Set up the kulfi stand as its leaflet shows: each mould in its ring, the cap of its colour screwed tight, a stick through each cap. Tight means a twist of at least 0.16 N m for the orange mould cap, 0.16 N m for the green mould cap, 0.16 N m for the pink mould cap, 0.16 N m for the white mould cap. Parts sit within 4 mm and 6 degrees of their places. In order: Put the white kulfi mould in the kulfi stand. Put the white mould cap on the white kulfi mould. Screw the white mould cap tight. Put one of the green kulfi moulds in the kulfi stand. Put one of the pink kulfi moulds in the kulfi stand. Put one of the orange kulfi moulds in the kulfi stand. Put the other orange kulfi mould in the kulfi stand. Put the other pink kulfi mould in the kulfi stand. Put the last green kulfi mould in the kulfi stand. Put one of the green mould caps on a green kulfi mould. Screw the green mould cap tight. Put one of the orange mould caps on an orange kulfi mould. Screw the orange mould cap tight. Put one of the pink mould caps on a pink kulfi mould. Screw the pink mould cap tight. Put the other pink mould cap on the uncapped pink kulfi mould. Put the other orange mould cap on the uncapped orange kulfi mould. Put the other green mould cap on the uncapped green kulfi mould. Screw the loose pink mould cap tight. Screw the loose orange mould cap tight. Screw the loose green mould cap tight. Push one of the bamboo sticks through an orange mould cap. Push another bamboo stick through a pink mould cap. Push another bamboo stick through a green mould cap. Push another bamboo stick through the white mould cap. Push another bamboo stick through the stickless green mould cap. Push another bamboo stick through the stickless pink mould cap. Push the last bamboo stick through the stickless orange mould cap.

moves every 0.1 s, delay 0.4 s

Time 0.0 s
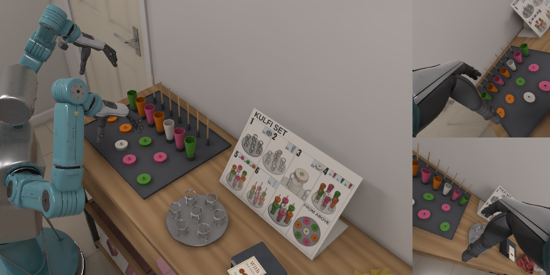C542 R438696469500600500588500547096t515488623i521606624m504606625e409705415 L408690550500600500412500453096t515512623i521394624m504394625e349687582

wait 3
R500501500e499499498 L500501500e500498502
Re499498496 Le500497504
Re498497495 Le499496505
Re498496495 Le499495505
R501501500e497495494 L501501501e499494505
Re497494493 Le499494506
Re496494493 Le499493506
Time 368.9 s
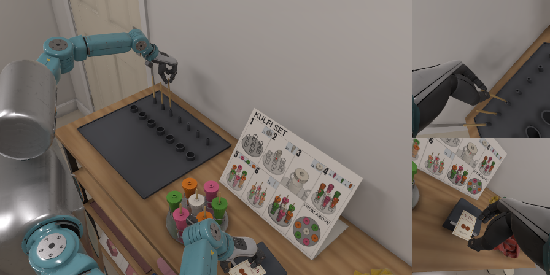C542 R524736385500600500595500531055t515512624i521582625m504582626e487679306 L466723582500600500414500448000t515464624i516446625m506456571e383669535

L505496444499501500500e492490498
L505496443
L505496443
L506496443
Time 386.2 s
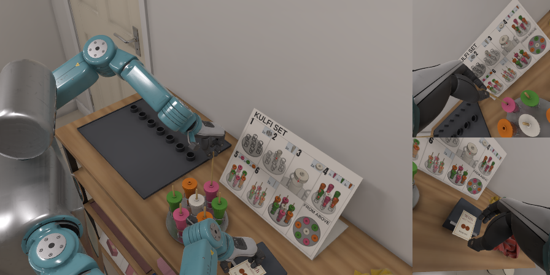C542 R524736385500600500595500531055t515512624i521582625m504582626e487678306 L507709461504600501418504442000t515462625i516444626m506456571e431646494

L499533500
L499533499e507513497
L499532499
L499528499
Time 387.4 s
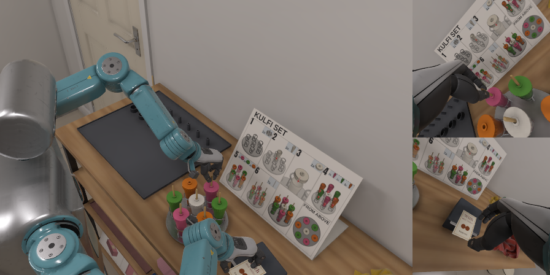C542 R523736385500600500595500531055t515512624i521582625m504582626e487678306 L507735461503600501418503442000t515462625i516444626m506456571e436660494

Lt500501500i500499500
Lt500502500i500498500
Lt500503500i500497500
Lt500503500
Lt500504500i499496500m500500501
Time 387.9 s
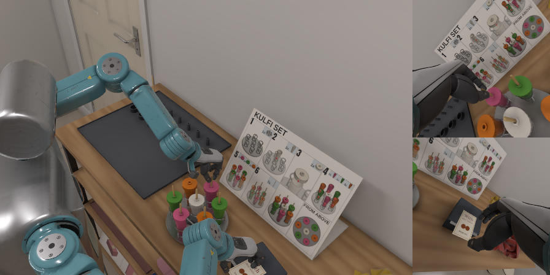C542 R524736385500600500595500531055t515512624i521582625m504582626e487679306 L507735461504600501418504442000t515462625i516444626m506456571e436660494

Lm500500502
hold
Li500499500m500500502
L500497500
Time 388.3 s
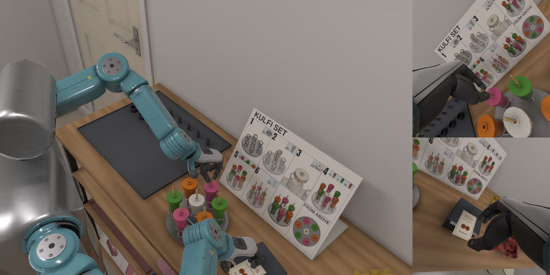C542 R524736385500600500595500531055t515512624i521582625m504582626e487679306 L507735461504600501418504442002t515465625i516441626m506456571e436660494

L500492500m500500501
L500484501
L499477503
L496474509501499500500
L493475517
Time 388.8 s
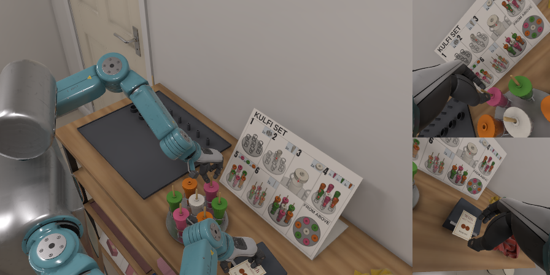C542 R524736385500600500595500531055t515512624i521582625m504582626e487679306 L507735461504600501418503442005t515468625i515439626m506456574e436660494

L488482528500498501500t500504500i499496500e481485520
L484492539t500507500i499493500e477490527
L481499547500498501500e473496532
L479503550500497500500i500496500e471499532
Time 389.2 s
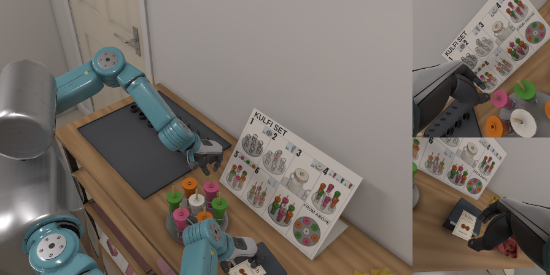C542 R524736385500600500595500531055t515512624i521582625m504582626e487679306 L506726463504600502419504442005t515468625i516439626m506456574e434655496

L479504551500497500500
L479503550499497501500
L479504550500497501500
L479504550500497501500e467505524
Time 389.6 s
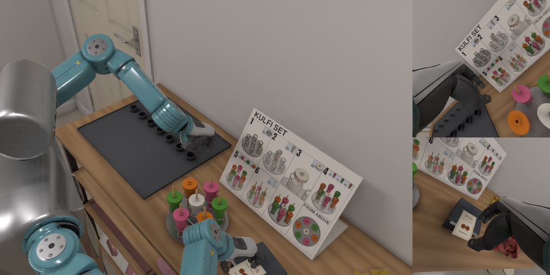C542 R523736385500600500595500531055t515512624i521582625m504582626e487679306 L500721478503600502420503440013t515473625i515434626m506456574e424651507

L479504551500497501500e466504521
L480503551500497500500e466506519
L480504550500497500500e467508517
L479504550500497501500e468514516
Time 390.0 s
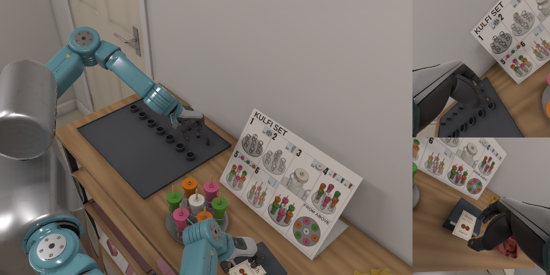C542 R523736385500600500595500531055t515512624i521582625m504582626e487679306 L491723499503600501423503437015t515474625i515432626m506456574e410653520

L479504551500497501500e468518515
L479504551500497500500e469516512
L479503551500497500500e473510508
L479504550500497500500
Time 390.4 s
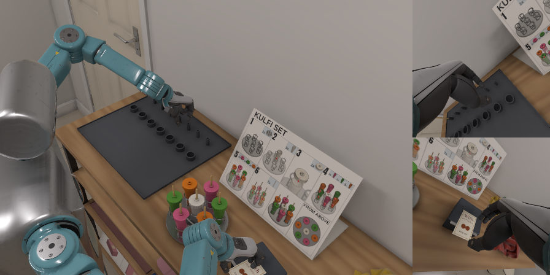C542 R524736385500600500595500531055t515512624i521582625m504582626e487678306 L482724521502600501426502433015t515474625i515432626m506456574e396656528

L480503550500497500500
L479504550500497501500
L479504551500497501500
L479503551500497500500
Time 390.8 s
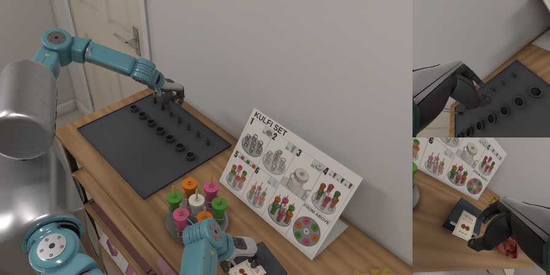C542 R523736386500600500595500531055t515512624i521582625m504582626e487679306 L473726543501600501428501430015t515474625i515432626m506456574e383662534

L479504550500497500500
L479504550501497500500
L480504551501498500500
L479503551500497500500
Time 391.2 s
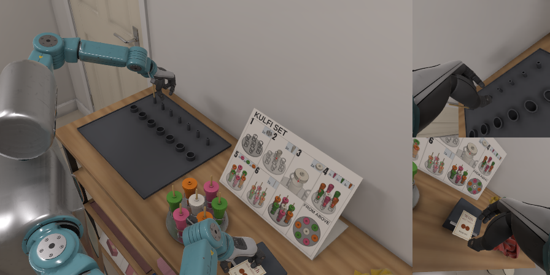C542 R524736385500600500595500531055t515512624i521582625m504582626e487679306 L464728564501600500431500427015t515474625i515432626m506456574e375666535

L481503547500497500500
L483503542501498500500
L487502533501498500500
L491502522
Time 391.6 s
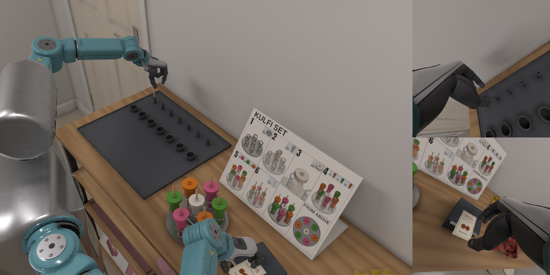C542 R523736385500600500595500531055t515512624i521582625m504582626e487679306 L454729586500600500434500425015t515474625i515432626m506456574e373670536

L495501513
L498500506
hold
hold
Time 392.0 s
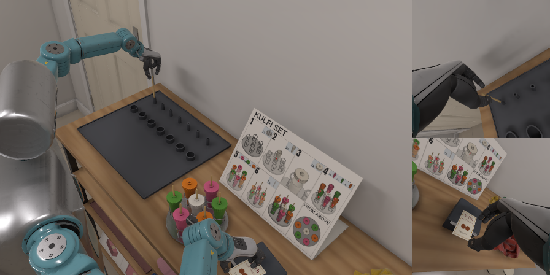C542 R523736385500600500595500531055t515512624i521582625m504582626e487679306 L447730603501600500437500422015t515474625i515432626m506456574e379674536

L500503500
L500508500t500495500i500505500
L500513499i500504499
L500515499i500504499m500500498
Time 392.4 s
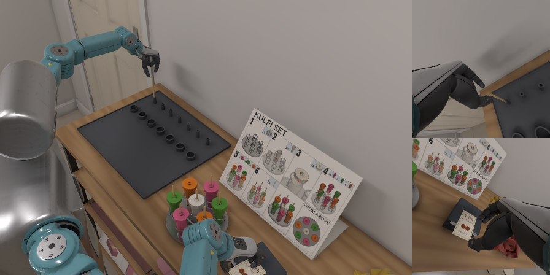C542 R524736385500600500595500531055t515512624i521582625m504582626e487679306 L446731607501600500437500422015t515474625i515432626m506456574e381675536

L499513500t500496500i500503500m500500501
L500509500t500498499i500503500m500500499
Lt500498500i500501500m500500501
Li500501500
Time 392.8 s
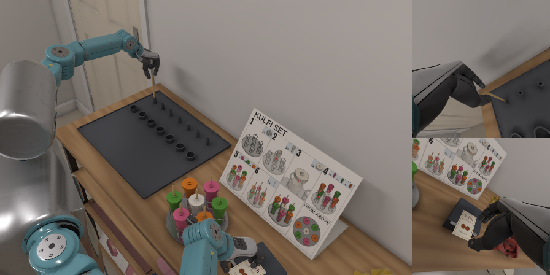C542 R524736385500600500595500531055t515512624i521582625m504582626e487679306 L446735607500600500437500422009t515471625i515436625m506456574e381677536

hold
Lt500496500i500504500
Lt500495500i500505500
Lt500495500i501505500
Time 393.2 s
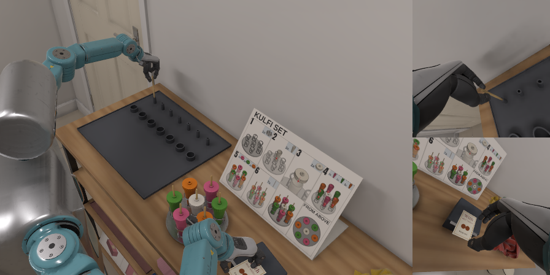C542 R524736385500600500595500531055t515512624i521582625m504582626e487679306 L446738607501600500437500422005t515468624i515439625m506456574e382678536

Lt500495500i501505500
Lt500495500i501505500
Lt500499500i500503500
Lt500497499i500503499m500500499
Li500503498m500500498
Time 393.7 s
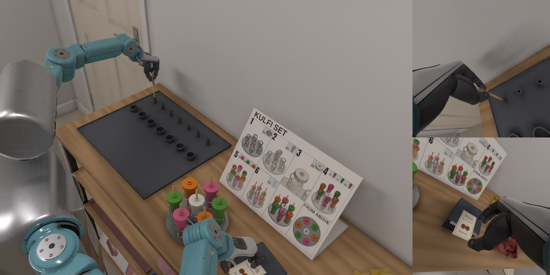C542 R524736385500600500595500531055t515512624i521582625m504582626e487679306 L446738607501600500437500422000t515464625i516443626m506456574e382678536

Lm500500497
hold
hold
L500495500
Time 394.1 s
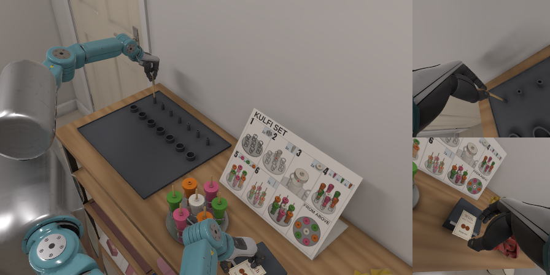C542 R524736385500600500595500531055t515512624i521582625m504582626e487679306 L446738607501600500437500422000t515463625i516445626m506456574e382678536

L500488500e500491500
L500478500
L500471499
L501467495
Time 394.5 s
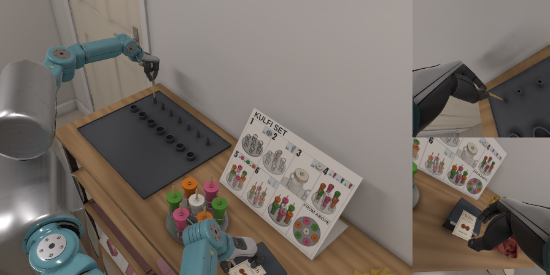C542 R524736385500600500595500531055t515512624i521582625m504582626e487679306 L446738607500600500437500422000t515462625i516444625m506456571e382678536

L503466488
L507473477500501501500
L510481467500502501500
L513489458499503500500e482489499
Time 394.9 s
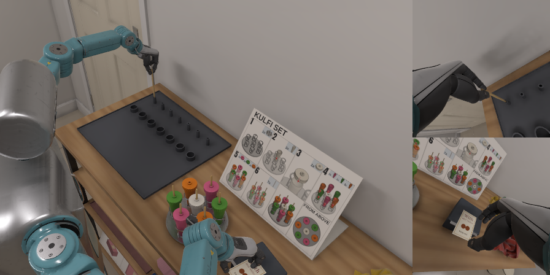C542 R523736385500600500595500531055t515512624i521582625m504582626e487678306 L446728606501600500437501422000t515462625i516444625m506456571e381674536

L515494452499503500500
L515497448500503500500
L515497448500503500500
L516496448499503500500
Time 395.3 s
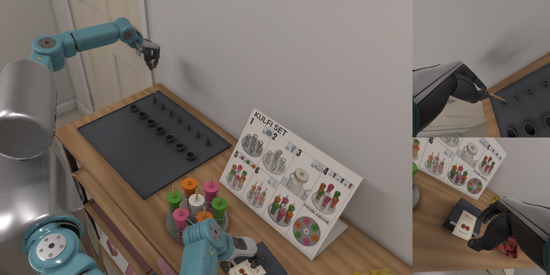C542 R524736385500600500595500531055t515512624i521582625m504582626e487678306 L449717595500600501436501423000t515462625i516444625m506456571e375668536

L516496449499503500500e504493499
L516497449499503500500e505490498
L516497448499503500500
L516497448499503501500
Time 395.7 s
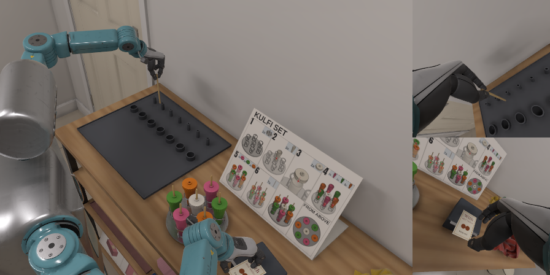C542 R523736385500600500595500531055t515512624i521582625m504582626e487678306 L456716574500600501433501426000t515462625i516444625m506456571e369666535

L516497449500503501500
L515497449500503500500
L515496448499504500500e520487495
L516497448499504500500e524485493
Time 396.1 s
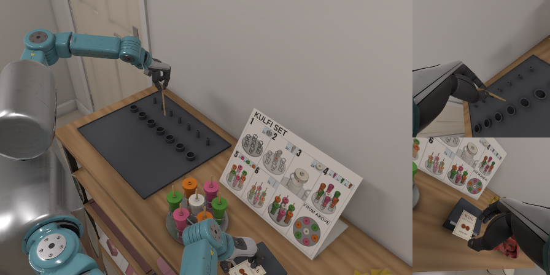C542 R523736385500600500595500531055t515512624i521582625m504582626e487679306 L463714551501600500430501429000t515462625i516444625m506456571e371663535

L516496449500503500500e529486491
L516497449500503500500e531487489
L516497449499503500500
L515497449499503500500
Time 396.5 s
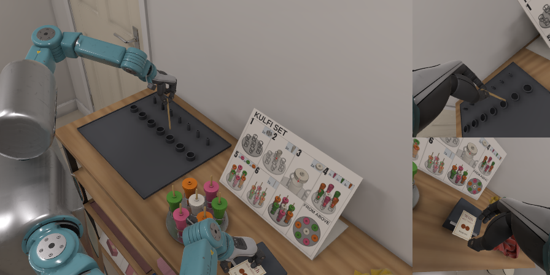C542 R523736386500600500595500531055t515512624i521582625m504582626e487678306 L469712530500600500426500432000t515462625i516444625m506456571e379659533

L515496448499503500500
L516496448500503500500e536487478
L516497449500503500500e536488475
L516497449500503500500e535490473
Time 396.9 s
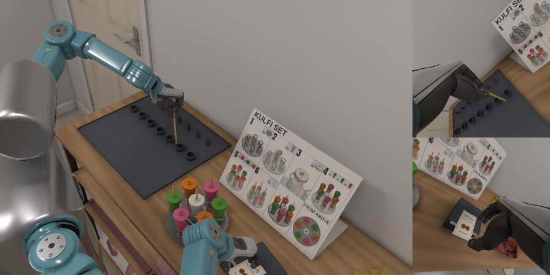C542 R523736385500600500595500531055t515512624i521582625m504582626e487678306 L476711508500600500424500436000t515462625i516444625m506456571e392653529

L515497450499503500500e533492471
L513497455499503500500
L512497461
L508498472500502500500
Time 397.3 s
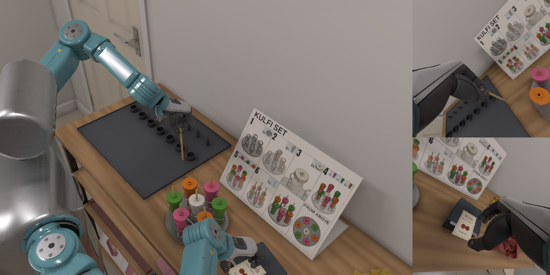C542 R524736385500600500595500531055t515512624i521582625m504582626e487678306 L483710486500600500421500439000t515462625i516444625m506456571e407648520

L505499482
L502499492
L501500498
hold
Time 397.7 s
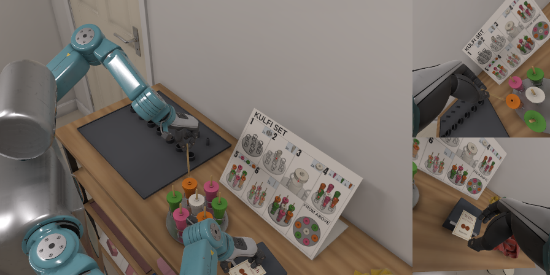C542 R524736385500600500595500531055t515512624i521582625m504582626e487679306 L488708467500600500419500442000t515462625i516444625m506456571e419645508

hold
L499501500
L499502499
L499502499
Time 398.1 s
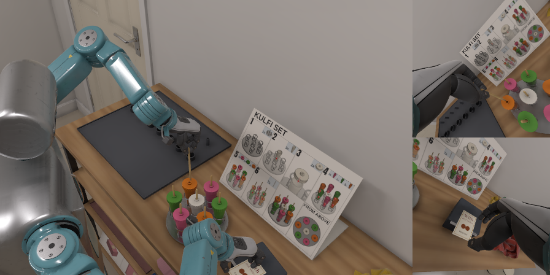C542 R523736385500600500595500531055t515512624i521582625m504582626e487678306 L489708464500600500418500442000t515462625i516444625m506456571e422645505

L499502499
L499502499
hold
hold
hold
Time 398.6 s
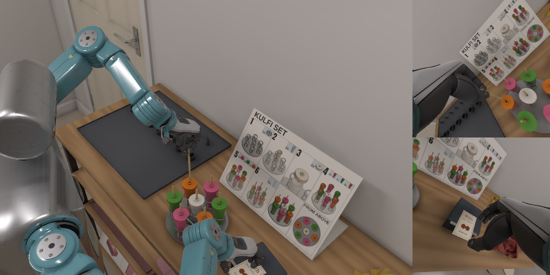C542 R523736385500600500595500531055t515512624i521582625m504582626e487678306 L489709464500600500418500442000t515462625i516444625m506456571e422645505

hold
L499500500
hold
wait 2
L499501500
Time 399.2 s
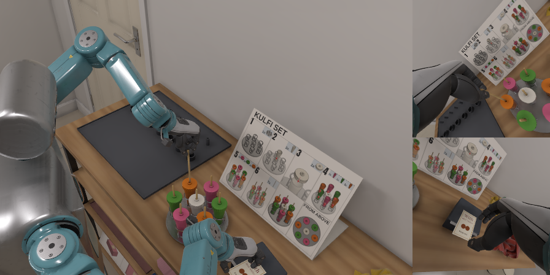C542 R524736385500600500595500531055t515512624i521582625m504582626e487678306 L489709464500600500418500442000t515462625i516444625m506456571e423646505

L499503500
L500508501
L500513500
L500522500e505507499
L501529500
